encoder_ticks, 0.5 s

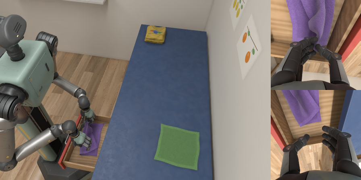R joints -16 28 -38 130 28 -94 19, 321 -161 809, 19 -2 -98, 98 -4 19, 36, tips 0 -27 145, 23 26 147, 0 26 147, -23 26 147. L joints -20 7 -25 114 -33 -93 61, 278 76 731, 0 -1 -100, -100 -5 0, 1, tips 0 6 143, 23 -4 145, 0 -12 147, -23 -5 145. Torso joints 797. Base. Camera 722 -693 2071, -8 64 -77, 99 13 0
1864,2362,1617,3531,2369,983,2268,36,0,-27,145,23,26,147,0,26,147,-23,26,147,1825,2129,1769,3342,1675,989,2746,1,0,6,143,23,-4,145,0,-12,147,-23,-5,145,797,0,0,2048

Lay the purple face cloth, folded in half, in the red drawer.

1864,2362,1617,3531,2369,983,2268,36,0,-27,145,23,25,147,0,25,147,-23,25,147,1864,2134,1764,3288,1678,1020,2742,0,0,0,140,23,-4,145,0,-3,144,-23,-4,145,797,0,0,2048
